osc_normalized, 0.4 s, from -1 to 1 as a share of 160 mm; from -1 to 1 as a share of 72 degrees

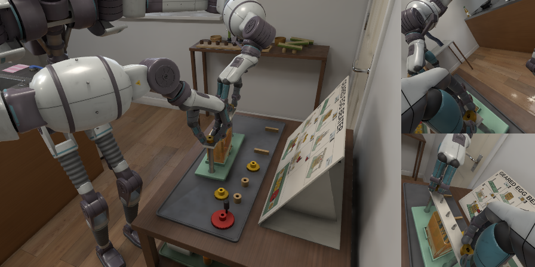R 636 101 153, 1 4 -100, 48 87 4, 17, tips 20 39 153, 34 77 154, 9 76 153. L 562 300 153, 1 -6 -100, 2 100 -6, 17, tips 21 -38 153, 34 -77 155, 9 -75 154. Base. Camera 1102 -402 605, -59 60 -54, 74 67 -6

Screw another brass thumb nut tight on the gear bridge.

[0.005, 0.002, 0.004, -0.001, 0.000, -0.472, 0.97, 0.008, 0.002, -0.006, 0.000, 0.000, 0.000, 0.000, 0.000, 0.000, 0.003, 0.001, -0.001, -0.004, -0.004, -0.471, 0.96, 0.000, 0.000, 0.000, 0.000, 0.000, 0.000, 0.000, 0.000, 0.000, 0.000, 0.000, 0.000]
